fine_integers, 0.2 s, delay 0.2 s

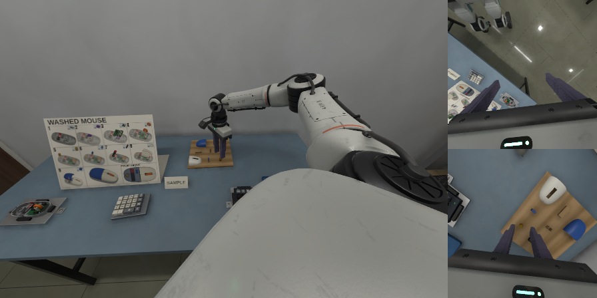R 480 -497 59, 0 0 -100, 95 -30 0, 42. L 519 319 421, 0 0 -100, 0 100 0, 128. Base. Head -52 40. Camera 122 -67 552, 47 -61 -64, -79 -61 0
47969,-49737,5874,25366,18520,57,4208,51916,31880,42114,-18,31413,-6,12800,0,0,0,-9145,6966

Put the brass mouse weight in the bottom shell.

47653,-49675,4987,25402,18465,56,2308,51917,31873,42116,-16,31413,-4,12800,2,11,-2,-9143,6966
